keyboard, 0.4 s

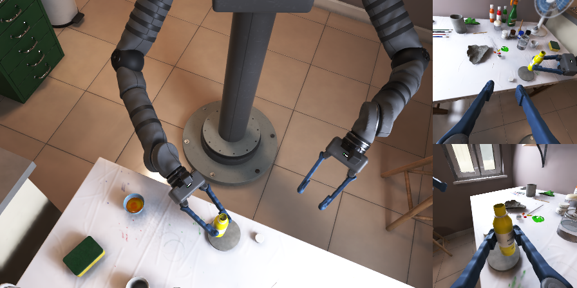R 71 996 289, 68 29 -68, -69 -6 -72, 36. L 312 897 344, -49 67 -55, -76 -2 65, 52. Camera 1837, 5 88 48, 100 -6 0

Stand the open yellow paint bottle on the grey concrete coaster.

R> d12 f3 s2 l2 x10
